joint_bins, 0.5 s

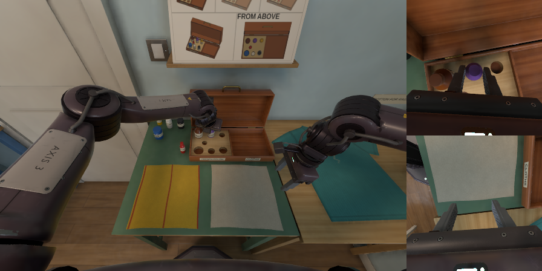R joints 129 72 -132 127 -72 11 56, 374 -271 948, 0 14 -99, 100 -5 0, 64. L joints 93 3 -116 63 -46 -10 137, 672 -41 886, 51 -14 -85, -28 -96 0, 32. Torso joints 723. Base. Head 0 48. Camera 135 -3 1432, 67 0 -75, 0 -100 0

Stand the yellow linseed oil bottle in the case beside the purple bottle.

128 128 128 128 128 128 129 148 144 151 139 165 112 120 138 97 128 128 128 128 128 128
